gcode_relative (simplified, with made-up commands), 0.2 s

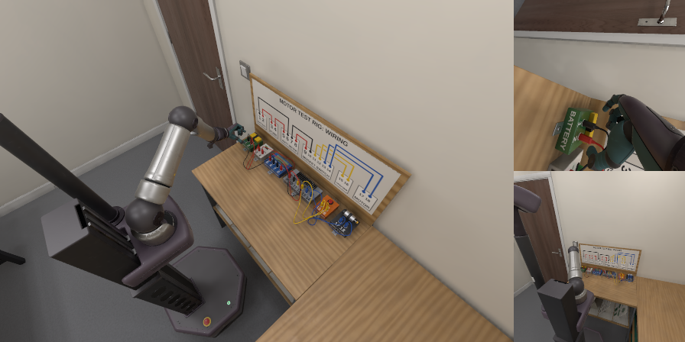R 666 325 895, 62 -51 -60, 61 79 -5, 47, tips 15 8 117, 13 98 118, 6 44 74, -10 40 66, -21 39 60. Base. Camera 174 -523 1862, 33 50 -80, 78 -62 -7

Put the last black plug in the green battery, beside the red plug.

G91 G1 X-30.6 Y3.7 Z28.5 A0.0 B0.0 C0.0 S42.3
M100 (index) 1.4 -8.4 -0.6
